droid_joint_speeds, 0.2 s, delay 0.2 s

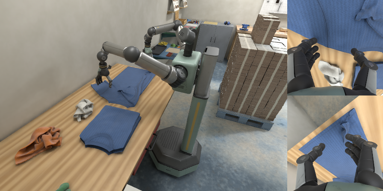R joints 143 41 -128 112 -77 35 2, 478 -254 988, -1 -1 -100, -87 49 0, 55, tips 0 -37 145, 23 35 146, 0 35 146, -23 36 147. L joints 128 30 -131 76 -78 35 121, 620 306 963, 2 0 -100, -99 11 -2, 90, tips 0 54 145, 23 -54 147, 0 -54 147, -23 -51 146. Torso joints 597. Base. Camera -97 1263 1635, 31 -77 -55, -92 -39 3

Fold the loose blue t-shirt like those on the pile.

[0.00, 0.00, 0.00, 0.00, 0.00, 0.00, 0.00, 0.56, 0.000, 0.000, 0.000, 0.000, 0.000, 0.000, 0.000, 0.000, 0.000, 0.000, 0.000, 0.000, 0.07, -0.08, -0.15, 0.00, 0.12, 0.12, 0.05, 0.36, 0.000, -0.005, -0.001, 0.000, 0.007, 0.000, 0.000, 0.007, 0.000, 0.000, 0.000, 0.000, -0.001, 0.000, 0.000, 0.00]
